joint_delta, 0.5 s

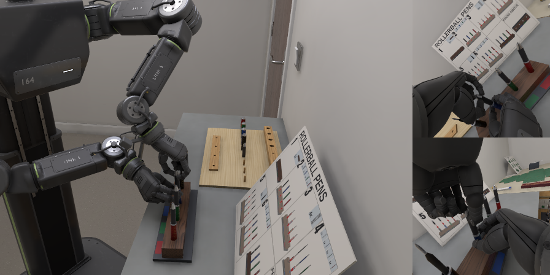R joints 21 10 -65 95 -36 -65 141, 506 69 72, 58 62 -53, 73 -69 0, 7, tips 13 28 105, 20 46 106, 7 48 105, -8 36 47, -18 35 43. L joints 102 11 -133 107 54 -73 133, 502 68 121, 3 5 -100, -91 -41 -5, 0, tips 9 -33 91, 19 -50 93, 5 -37 60, -8 -33 55, -18 -33 49. Torso joints 800. Base. Camera 977 -480 616, -51 73 -46, 81 58 2

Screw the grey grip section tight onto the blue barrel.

R499502500504500499500493t501519493i498488495m498492496r500500500l500500500 L498499499499501500499504t500506499i501495499m500501501r500500500l500500500 B500500500
